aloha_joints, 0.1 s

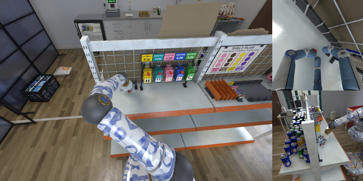R joints -62 57 -63 97 60 34 54, 637 136 42, 48 -14 -87, 18 -95 26, 16, tips 0 -12 133, 20 12 146, -11 6 133. Torso joints 557. Base. Camera 19 142 681, 68 -8 -73, -11 -99 0
[-1.085, 1.000, -1.108, 1.702, 1.042, 0.591, 0.949, 0.11, 0.000, -0.012, 0.133, 0.020, 0.012, 0.146, -0.011, 0.006, 0.133, 0.557, 0.000, 0.000, 0.000]

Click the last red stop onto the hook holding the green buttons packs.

[-1.083, 1.001, -1.103, 1.705, 1.046, 0.586, 0.945, 0.12, 0.000, -0.012, 0.132, 0.021, 0.012, 0.146, -0.011, 0.007, 0.132, 0.557, 0.000, 0.000, 0.000]
